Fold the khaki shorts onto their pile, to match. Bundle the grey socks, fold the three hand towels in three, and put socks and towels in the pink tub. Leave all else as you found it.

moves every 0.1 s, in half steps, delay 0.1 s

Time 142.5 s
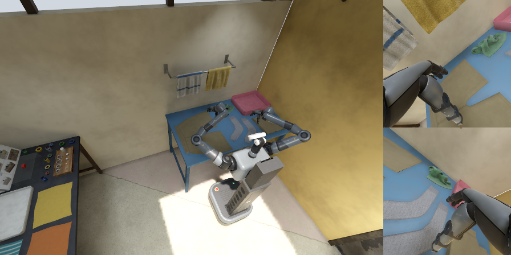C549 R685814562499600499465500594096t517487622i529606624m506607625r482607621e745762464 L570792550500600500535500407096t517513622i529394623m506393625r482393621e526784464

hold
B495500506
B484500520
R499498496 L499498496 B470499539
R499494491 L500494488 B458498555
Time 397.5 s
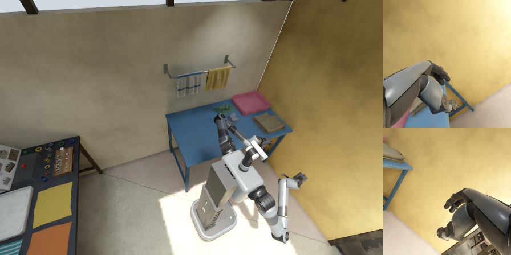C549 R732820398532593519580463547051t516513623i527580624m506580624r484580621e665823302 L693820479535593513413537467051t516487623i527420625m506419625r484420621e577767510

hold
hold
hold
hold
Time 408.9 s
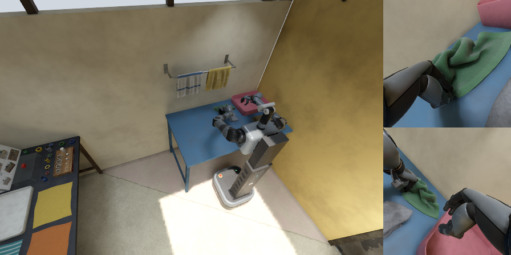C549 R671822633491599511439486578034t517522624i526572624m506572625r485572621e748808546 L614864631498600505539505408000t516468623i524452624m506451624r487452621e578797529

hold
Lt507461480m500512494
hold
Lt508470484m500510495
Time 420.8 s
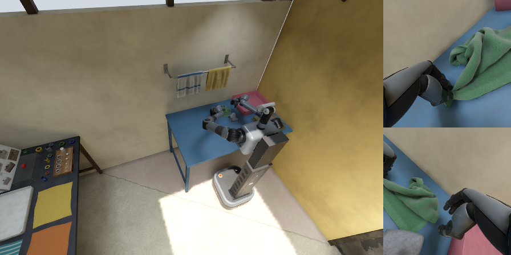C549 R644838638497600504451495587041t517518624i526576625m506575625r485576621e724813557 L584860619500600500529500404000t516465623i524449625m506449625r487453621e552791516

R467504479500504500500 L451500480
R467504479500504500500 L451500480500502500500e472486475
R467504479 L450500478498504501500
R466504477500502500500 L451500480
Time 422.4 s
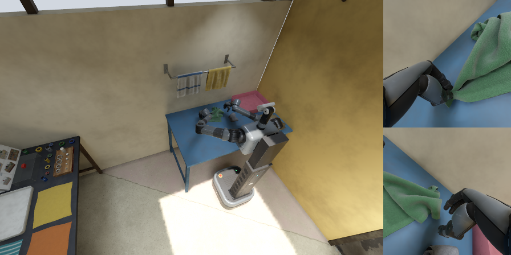C549 R621840623498600505458495590042t517518624i526576625m506576625r485576621e710818557 L551860605500600500524500403000t516465623i524449625m506449625r487453621e535784497

R493500493500502500500t500504500m500498499 L500500500500502500500
R483504485500506500500t501510498i500496499m500497499e489500502 L500500500500504500500
R473508477499510498500t500502500i500499500m500499500 L500500500500508500500
R469514470497512499500t500498500i500499500 L500498500500510500500
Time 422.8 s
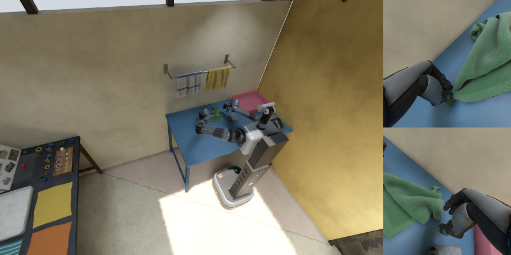C549 R619841620498600505461495592032t517524623i526573624m506573624r485573621e709819557 L551860605500600500522500403000t516465623i524448625m506449625r487453621e536784497

R466516470497512499500 L498498501500510500500
R467520471499512498500 L500500500500510500500
R469522475499512498500 L500500500500510500500
R471524474497512499500 L500498500500510500500
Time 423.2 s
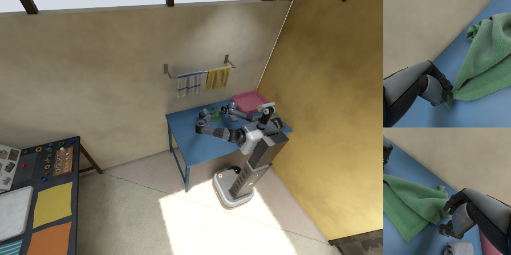C549 R612844614499600503469496595036t517521623i526573624m506573624r485573621e702820555 L551860605500600500515500401000t516465623i524448625m506449625r487453621e535783497

R472524475497514499500 L500498500500510500500
R472524475497514499500 L501500497500510500500
R470528476497514499500 L501500497500514500500
R471530478500514500500 L502500499500516500500
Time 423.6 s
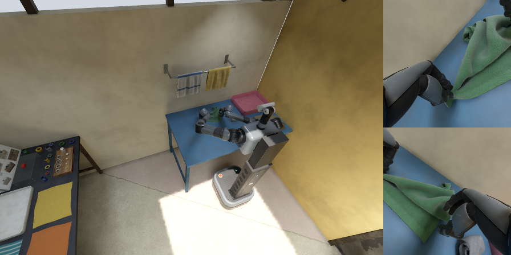C549 R606850608500600501479499598036t517521623i526573624m506573624r485573621e695822553 L551860605500600500507500400000t516465623i524448625m506449625r487453621e535782497

R475534480500516500500 L500500500500518500500
R480538484497516499500e480496499 L500500500500518500500
R490540492e495490510 L500498500500512500500
R500542500500504500500e504496507 L500500500
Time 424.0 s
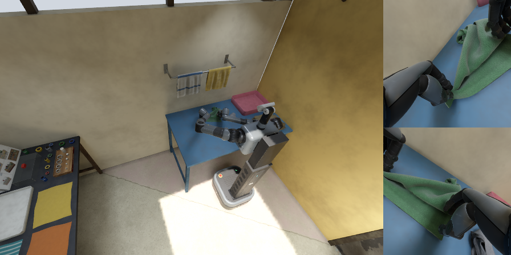C549 R600857604500600500490500600036t517521623i526573624m506573624r485573621e689823551 L551860605500600500494500400000t516465623i524448625m506450625r487453621e535780497

R503536501
R500526500
R500516500
hold
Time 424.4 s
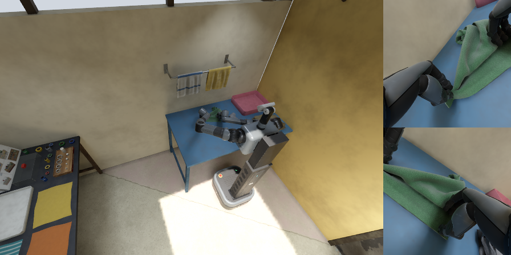C549 R600863605500600501491499600036t517520623i526572624m506572624r485573621e689823551 L551860604500600500493500400000t516465623i524448625m506450625r487453621e535780497

Ri500501501 L499502503
hold
hold
Rm500501501
Rt500500501i500502501
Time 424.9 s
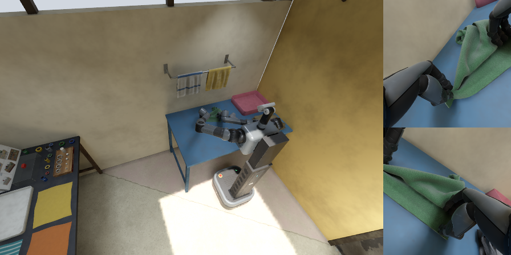C549 R600863605499600502491498600036t517520624i526572625m506573625r485573621e690823551 L551860604500600500493500400000t516465623i524448625m506450625r487453621e535780497

Rm500501501
L499502503
L498504504
Rm500501500
Ri500503501
Rt500500499i500503500
hold
R500512500
R500506500i500503501m500501500
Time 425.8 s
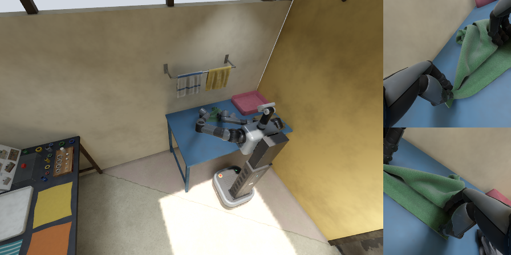C549 R600863605499600502491498600036t517521624i526572625m506573625r485573621e690823551 L551860605500600500493500400000t516465623i524448625m506450625r487453621e535780498

hold
R500506500m500501500
Ri500503500
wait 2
Rt500504500i500496500m500495500r500495500
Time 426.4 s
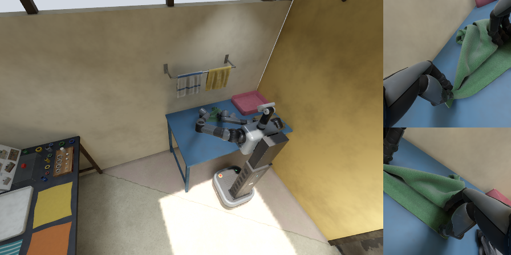C549 R600863605500600501491499600036t517521623i526573625m506574625r485573621e690823551 L551860605500600500493500400000t516465623i524448625m506450625r487453621e535780498

hold
Ri500496500m500495500r500495500
Rt500503500i500495500m500495500r500495500
Rt500503500i500495500m500495500r500495500
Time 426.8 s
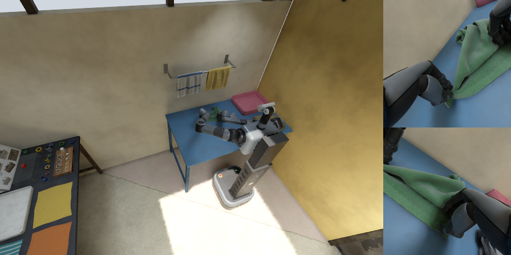C549 R600863605500600501491499600029t517524623i526571625m506569625r486568621e690823551 L551860605500600500493500400000t516465623i524448625m506450625r487453621e535780498

Rt500503500i500495500m500495500r500495500
Rt500503500i500495500m500495500r500495500
Rt500504500i500495500m500495500r500495500
Ri499495500m500494500r500495500
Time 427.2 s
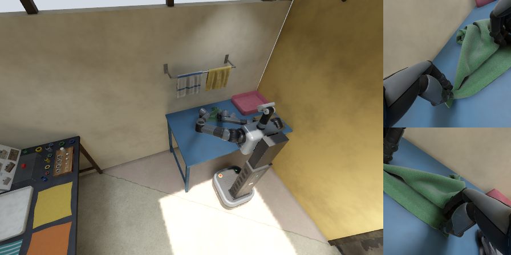C549 R600863605500600501491499600021t517527623i525565625m506563625r486562621e689823551 L551860605500600500493500400000t516465623i524448625m506450625r487453621e535780498

Rt500504500i499494500m500494500r500495500
Rt500504500i499494499m500494499r500495500
Rt500504500i499494499m500494499r500495500
Rt500504500i499494500m500494500r500495500
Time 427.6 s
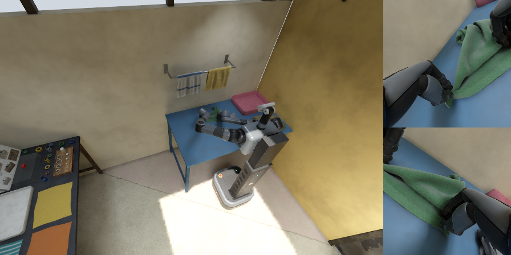C549 R600863605500600501491499600010t517531623i525559625m506557625r487556621e689823551 L551860605500600500493500400000t516465623i524448625m506450625r487453621e535780498

Rt500504500m500495500r500495500
Rt500505500i500495500m500495500r500494500
Rt500506500i499494499m500494499
Rt500507500i499493499
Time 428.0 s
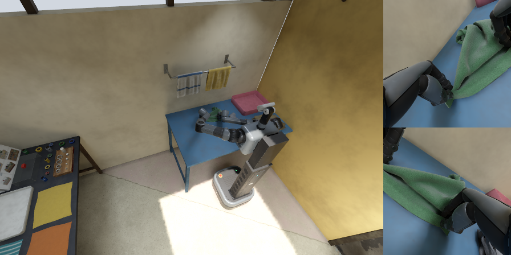C549 R600863605500600501491499600003t517534624i524554625m506552626r487549621e689823551 L551860605500600500493500400000t516465623i524448625m506450625r487453621e535780498

Rt501510497
Rt503526490i499485494m500490495
Rt505540480i498477489m500486492
Rt506543477i498475487m500485492
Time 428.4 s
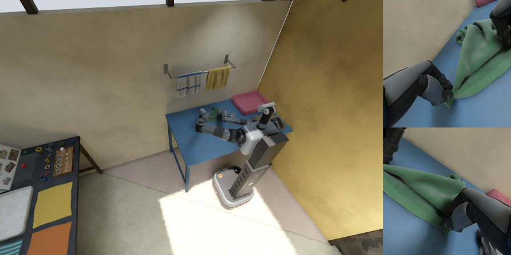C549 R600863605500600501491499600000t517536624i524551625m506550625r487547621e689823551 L551860605500600500493500400000t516465623i524448625m506450625r487453621e535780498

hold
hold
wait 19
R503490498500496500500 L503488493502496499500
R505474497502492499500 L503476486502492499500
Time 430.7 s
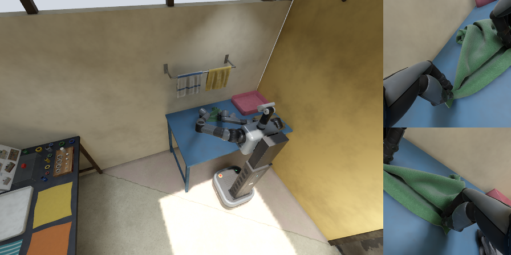C549 R600863604500600501491499600000t516538624i524550625m506550625r487547621e689823551 L551860605500600500493500400000t516465623i524448625m506450625r487453621e535780498

R507454496503488501500 L504462476503488501500
R509438492506486501500 L508452468504484499500
R510434489506486501500 L509448466506484501500e482476457
R510436489506488501500 L509446466506488501500
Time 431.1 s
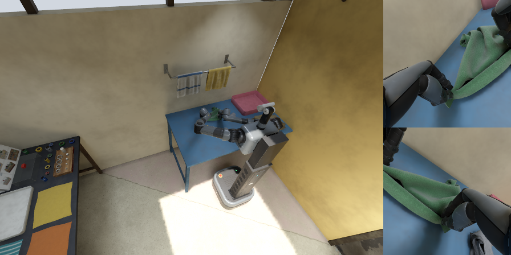C549 R602854603499600503483497599000t516538624i524550625m506550626r487547621e693822553 L552852600500600502503502400000t516465623i524448625m506449625r487453621e532778491

R508438490506488501500i498476487 L509448466507490500500
R508440490506488501500e519488514 L510448465507490500500
R508438487507488503500e517488515 L510446465506490501500
R508438487507488503500e515490512 L510444465506490501500
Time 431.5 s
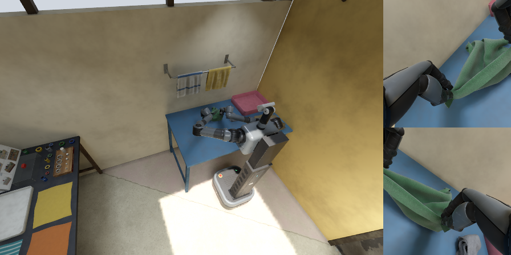C549 R603840601498600507474493596000t516538624i524550625m506550626r487547621e697820555 L554841593499600508512508401000t515464623i524448625m506449625r487453621e528773481

R508442487508488502500e512490511 L512446464506490501500
R507442486507488500500 L511444462506490501500
R508444483506486501500 L511444462506490501500
R509448485506488501500 L510444465506490501500
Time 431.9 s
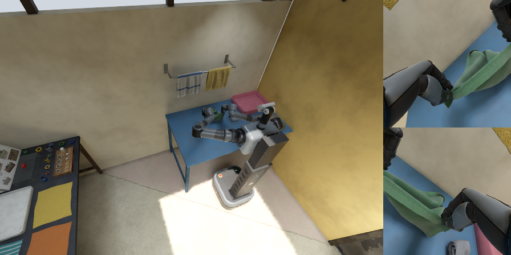C549 R605827599495599513465487593000t516538624i524550625m506550626r487547621e700818558 L556828585497599513520513403000t515464623i524448625m506449625r487453621e527767473

R507458488506490501500 L509456470504492499500
R505470492504494502500 L507468478503496501500
R502486496 L503484491
R502496499 L501494497500500500500
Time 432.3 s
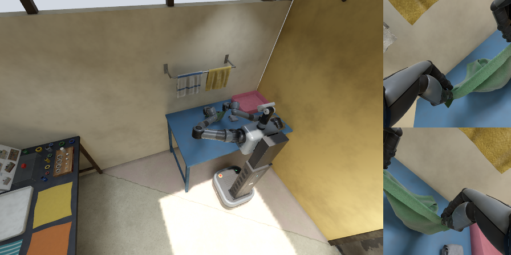C549 R607818596492598516459482589000t516538624i524549625m506550626r487547621e701816559 L558818579495599516525517405000t515464623i524448625m506449625r487453621e527761466

hold
hold
R500500500500498500500 L500500500
hold
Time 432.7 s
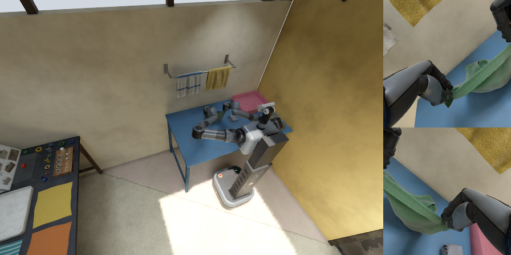C549 R607817596492598516459482589000t516538624i524549625m506550626r487547621e701816559 L558817578496599517525517405000t515464623i524448625m506449625r487453621e527761466

hold
R503494501 L500494500e500490500
R502486499e501482502 L500486500e500482500
R500478500e501474502 L500478500e500476500
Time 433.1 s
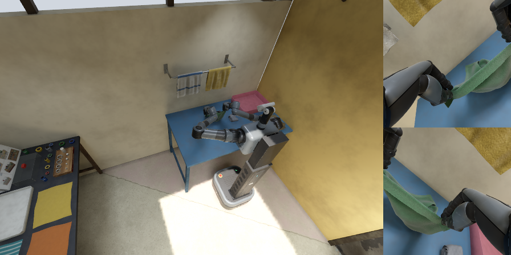C549 R607817596492598516458482589000t516538624i524549625m506550626r487547621e702816559 L558817578496599516525517405000t515464623i524448625m506449625r487453621e527760466

R500470500e498468501 L499470498e500468500
R500462500e498462501 L499462498e500462500
R502454499e498458501 L502454499e500458500
R502446499e495454503 L502446499e500454500
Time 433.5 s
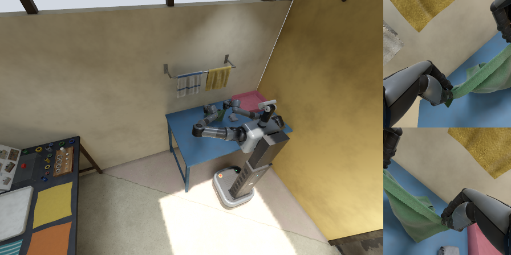C549 R607810596492598516458482589000t516538624i524549625m506550626r487547621e702809559 L558810578496599516525517405000t515464623i524448625m506449625r487453621e527753466

R502452499e497456502 L500452500e500456500
R500456500e498458501 L500456500e500458500
R500460500e500460500 L500460500e500460500
R500462500e500460500 L500462500e500460500
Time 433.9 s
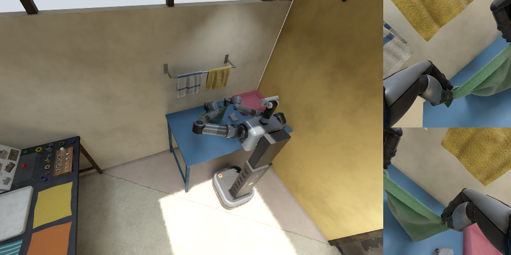C549 R607799596492598516458482589000t516538624i524549625m506550626r487547621e701799560 L559800578496599516525517405000t515464623i524448625m506449625r487453621e527744466

R500462500e500460500 L500462500e500460500
R503462501e500460500 L500462500e500462500
R502460499e500460500 L499460498e500460500
R500460500e500460500 L499460498e500460500
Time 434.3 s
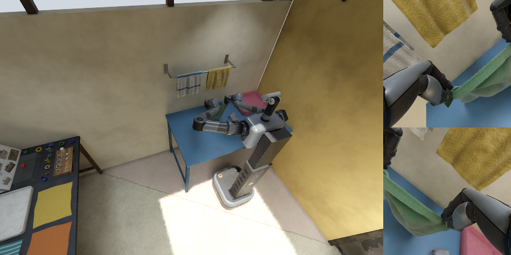C549 R607791596492598516458482589000t516538624i524549625m506550626r487547621e701791560 L559791579496599517525517405000t515464623i524448625m506449625r487453621e527735466

R500462500e500460500 L500460500e500462500
R500460500e500460500 L500458500e500460500
R502460499e500460500 L500460500e500458500
R502462499e500462500 L502462499e500460500
